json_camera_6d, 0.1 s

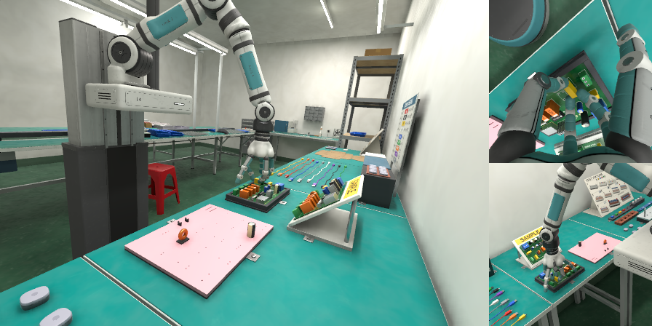R 51 60 852, -9 97 22, 86 18 -47, 22, tips 0 -19 146, 98 -32 140, 11 15 146, -12 15 146, -97 -32 141. Base. Camera 275, 9 -97 -22
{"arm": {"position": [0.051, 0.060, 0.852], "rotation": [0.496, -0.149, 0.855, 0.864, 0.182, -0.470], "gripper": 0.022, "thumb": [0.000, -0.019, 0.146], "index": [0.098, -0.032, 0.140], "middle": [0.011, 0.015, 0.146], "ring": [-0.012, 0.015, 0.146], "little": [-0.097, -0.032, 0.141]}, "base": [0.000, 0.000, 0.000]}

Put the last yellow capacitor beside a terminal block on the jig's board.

{"arm": {"position": [0.051, 0.061, 0.852], "rotation": [0.492, -0.144, 0.859, 0.866, 0.183, -0.465], "gripper": 0.006, "thumb": [0.000, -0.016, 0.145], "index": [0.098, -0.032, 0.140], "middle": [0.009, 0.013, 0.145], "ring": [-0.009, 0.013, 0.145], "little": [-0.097, -0.032, 0.141]}, "base": [0.000, 0.000, 0.000]}
